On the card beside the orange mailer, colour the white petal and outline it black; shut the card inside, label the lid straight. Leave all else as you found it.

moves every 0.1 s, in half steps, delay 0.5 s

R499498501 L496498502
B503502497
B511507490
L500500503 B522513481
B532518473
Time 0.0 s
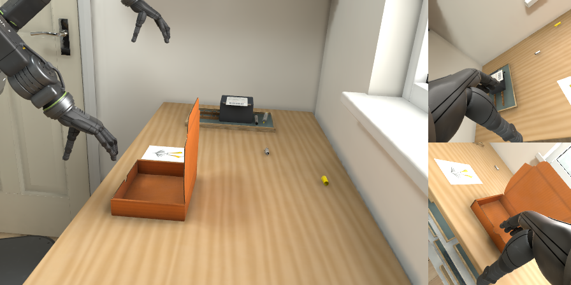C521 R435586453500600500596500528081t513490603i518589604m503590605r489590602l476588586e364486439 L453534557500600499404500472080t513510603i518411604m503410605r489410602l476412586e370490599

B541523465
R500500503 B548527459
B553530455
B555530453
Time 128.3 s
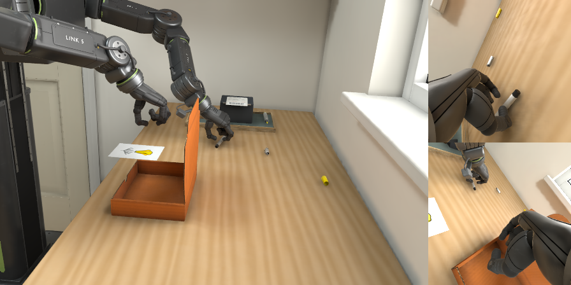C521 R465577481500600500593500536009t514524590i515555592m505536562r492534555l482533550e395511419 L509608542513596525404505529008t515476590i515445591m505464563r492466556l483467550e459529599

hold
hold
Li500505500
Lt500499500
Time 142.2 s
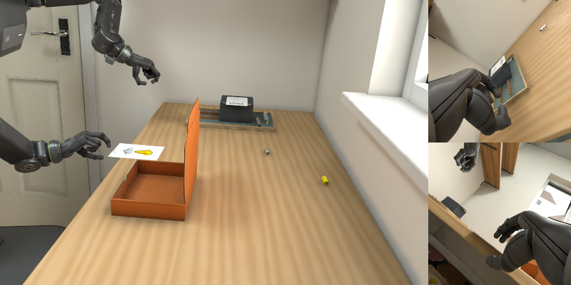C521 R425610516581550530547413517030t513518604i520561605m505561605r492534556l482533550e367554448 L447575585524596517404526490007t514474590i515446591m505463562r492466555l482467550e398500638

R535498515i500499500m500499500
R533496514t501508498i500496499m500497499r500500498l500500499
R529496512t500504500i500496500m500496500r500500499l501500500
R525498511i500496500r499500500
R515498508t499501501i500497501m500497501r500500501
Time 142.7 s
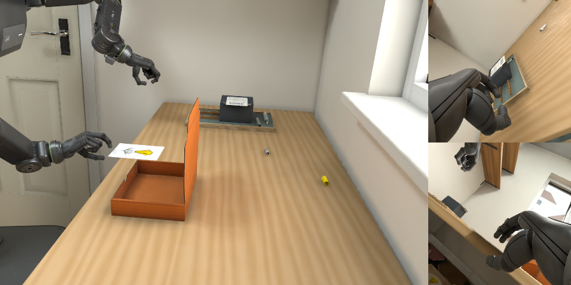C521 R427610517581550530547413517030t513518604i520561605m505561605r492534556l482533550e367555449 L447575585524596517404526490007t514474590i515446591m505463562r492466555l482467550e398500638

Rt500499500i500501500m500500501
Rt501508498i500496499m500496499r500500499l500500499
Rt500501500i500497500m500497500r500499500l499500500
Rt500502501i500496500m500495500r500500501
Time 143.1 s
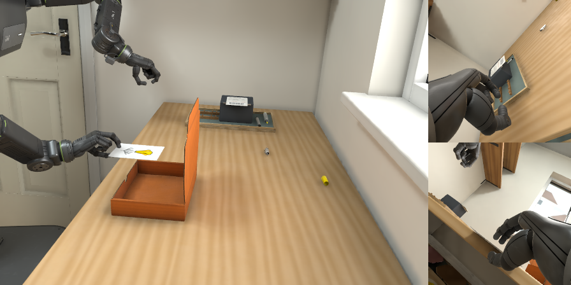C521 R433610519581550530547413517021t513523604i520556605m505557605r492534555l482533550e368556451 L447575585524596517404526490007t514474590i515446591m505463562r492466555l482467550e398500638

Rt499501501i500497500m500496500r500500501
Rt500503500i500495500m500495500l501500500
Rt500505500m500495500
Rt500504500i500496500m500495500
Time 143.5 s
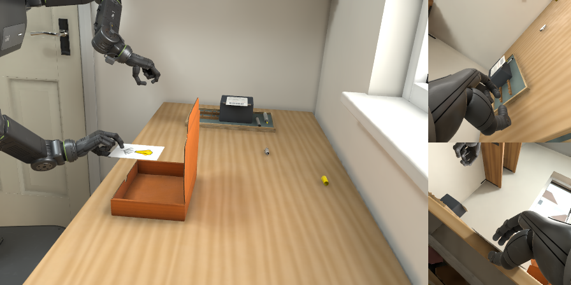C521 R434609520581550530547413517013t513527603i520553605m505553605r492534555l482533550e369556451 L447575585524596517404526490007t514474590i515446591m505463562r492466555l482467550e398500638

Rt500504500i500495500m500495500
Rt500504500i500495500m500495500
Rt500505500i500495500m500494500
Rt500505500i500494499m500493499
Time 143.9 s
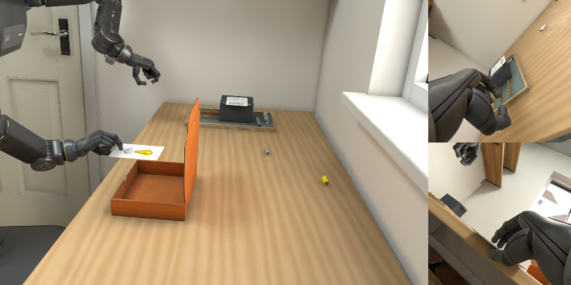C521 R434609520581550530547414517007t513529604i520549605m505548605r492534556l482533550e369556451 L447575585524596517404526490007t514474590i515446591m505463562r492466555l482467550e398500638

Rt500507499i500493498
Rt500510497i498494498m499493497r500500499
Rt501520493i496491497m498489494r500500498l500500498
Rt502528488i495488494m497485491r500500497
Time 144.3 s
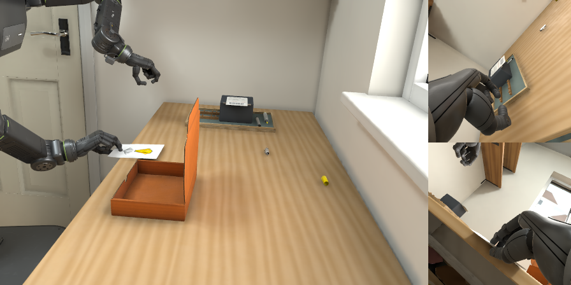C521 R434609520581550530547413517001t513531605i520545606m506544607r492534556l482533550e369556451 L447575585524596517404526490007t514474590i515446591m505463562r492466555l482467550e398500638

Ri496487494m497485491
Ri496486494r500500498l501500498
Rt503527488r500500498
Rr500500498l501500498
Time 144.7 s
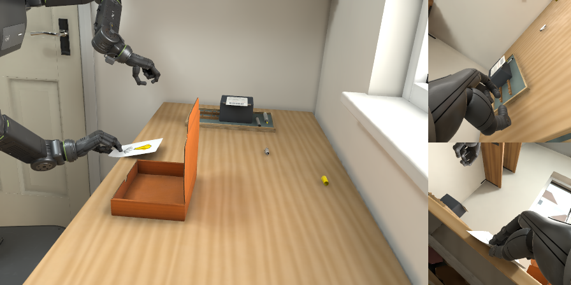C521 R434609520581550530547413517000t513532606i520542606m507543607r492534555l482533550e369556451 L447575585524596517404526490007t514474590i515446591m505463562r492466555l482467550e398500638

Rr500500498l500500498
Rr500500498
R499498501r500500498l500500498
R501482501r500500498
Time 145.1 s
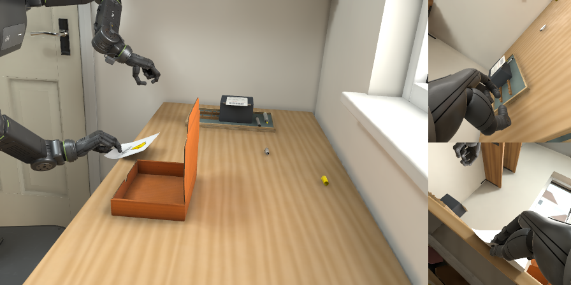C521 R434609520581550530547413517000t512532606i521540605m505542607r492533552l483533547e369556451 L447575585524596517404526490007t514474590i515446591m505463562r492466555l482467550e398500638

R503460503r500501498l500501499
R504438504l500501499
R506424505
R510414506r499501499l500501499
R513408506
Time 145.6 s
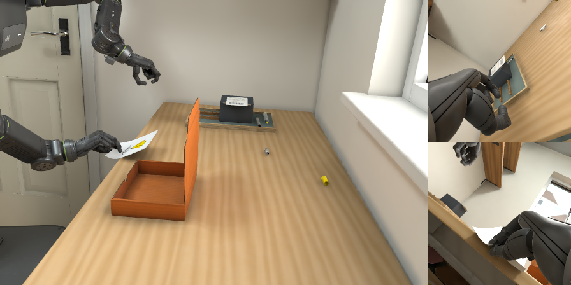C521 R434609520581550530547414517000t512532606i521539605m505542607r492533549l482533544e369556451 L447575585524596517404526490007t514474590i515446591m505463562r492466555l482467550e398500638

R510414506r500501499
R509426505r500501499
R504450504
Rr500501500
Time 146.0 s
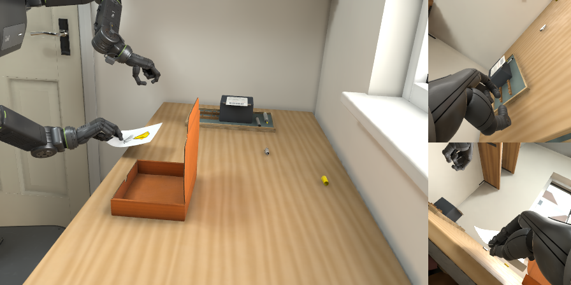C521 R435596520581551530547414517000t512532606i521539605m505542607r492534548l482534543e368550446 L447575585524596517404526490007t514474590i515446591m505463562r492466555l482467550e398500638

hold
hold
hold
hold
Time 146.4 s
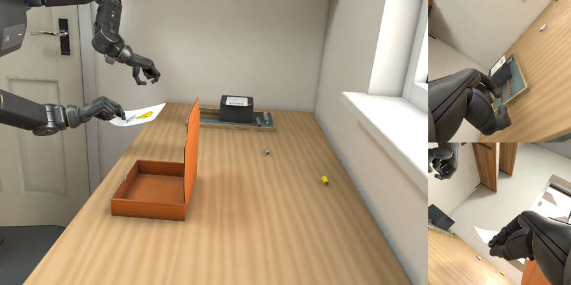C521 R437583521581551530547414517000t512532606i521539605m505542607r492535547l482535543e368543442 L447575585524596517404526490007t514474590i515446591m505463562r492466555l482467550e398500638

hold
R499498501
hold
hold
hold
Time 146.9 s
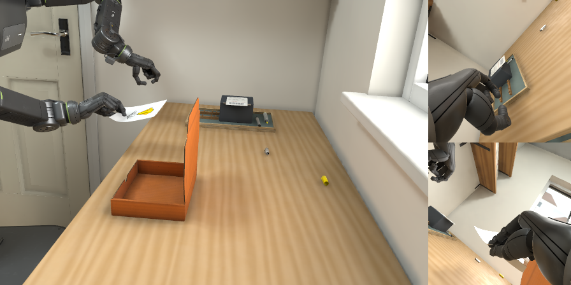C521 R437582521581550530547414517000t512532606i521539605m505542607r492536547l482535543e368543442 L447575585524596517404526490007t514474590i515446591m505463562r492466555l482467550e398500638

hold
hold
hold
hold
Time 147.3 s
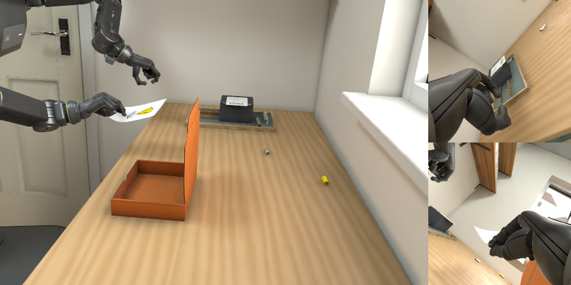C521 R437582521581550530547414517000t512532606i521539605m505542607r492536547l482535543e368543442 L447575585524596517404526490007t514474590i515446591m505463562r492466555l482467550e398500638

hold
hold
hold
hold
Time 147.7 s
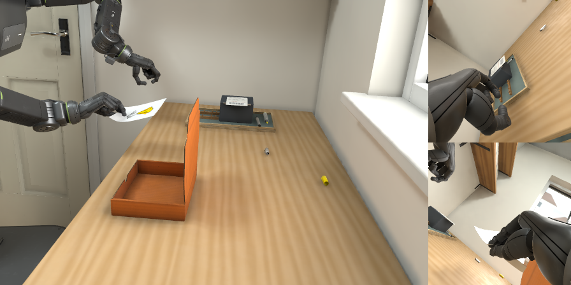C521 R437582521581550530547414517000t512532606i521539605m505542607r492536547l482535543e368543442 L447575585524596517404526490007t514474590i515446591m505463562r492466555l482467550e398500638

hold
hold
hold
hold
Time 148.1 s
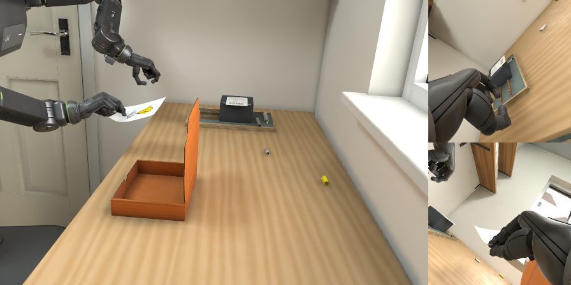C521 R437582521581550530547414517000t512532606i521539605m505542607r492536547l482535543e368543442 L447575585524596517404526490007t514474590i515446591m505463562r492466555l482467550e398500638

hold
hold
hold
hold
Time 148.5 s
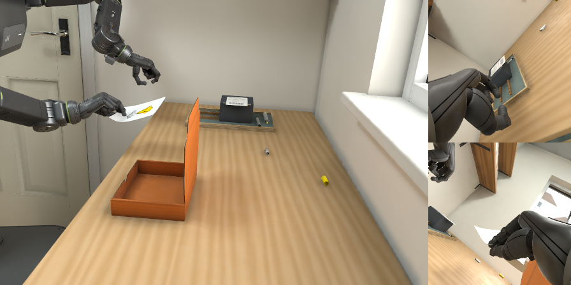C521 R437582521581550530547414517000t512532606i521539605m505542607r492536547l482535543e368543442 L447575585524596517404526490007t514474590i515446591m505463562r492466555l482467550e398500638

hold
hold
hold
hold
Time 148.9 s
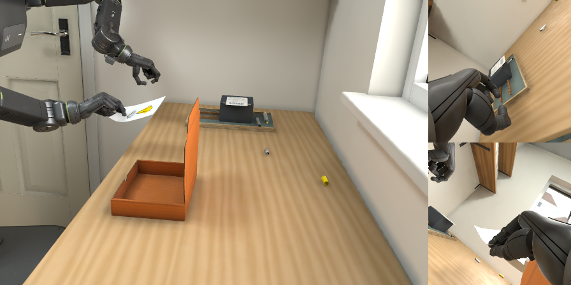C521 R437582521581550530547414517000t512532606i521539605m505542607r492536547l482535543e368543442 L447575585524596517404526490007t514474590i515446591m505463562r492466555l482467550e398500638

hold
hold
hold
hold
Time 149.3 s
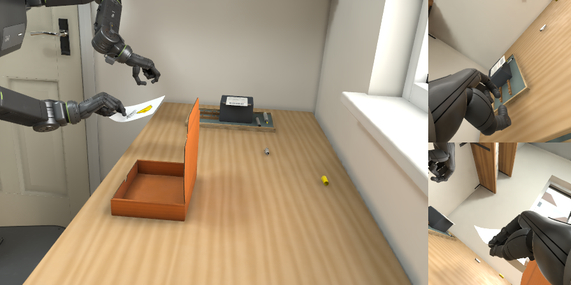C521 R437582521581550530547414517000t512532606i521539605m505542607r492536547l482535543e368543442 L447575585524596517404526490007t514474590i515446591m505463562r492466555l482467550e398500638

hold
hold
hold
hold
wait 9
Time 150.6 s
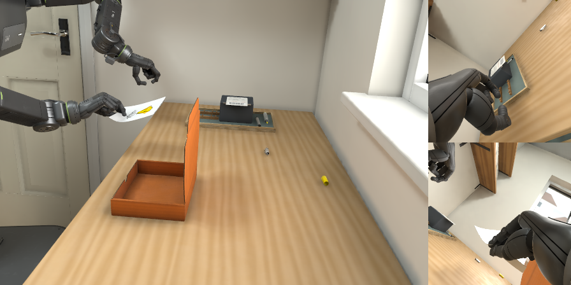C521 R437582521581550530547414517000t512532606i521539605m505542607r492536547l482535543e368543442 L447575585524596517404526490007t514474590i515446591m505463562r492466555l482467550e398500638

hold
hold
hold
hold
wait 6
